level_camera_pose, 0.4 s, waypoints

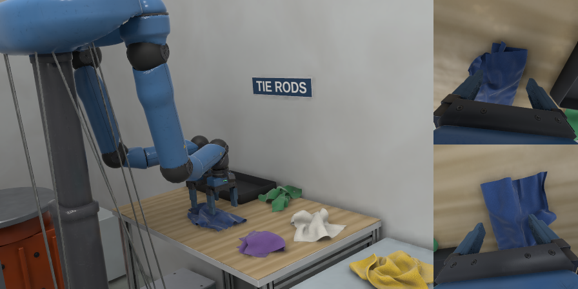R -34 634 1786, 0 100 0, -80 0 -61, 94. L -105 635 1881, 0 100 0, 79 0 61, 94. Base. Camera 1544, -2 22 98, 100 9 0
R491659696500600500420500439094 L474659720500600500579500561094 B500500500

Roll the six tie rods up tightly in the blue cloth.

R491663696500600500421500439094 L474662720500600500579500561094
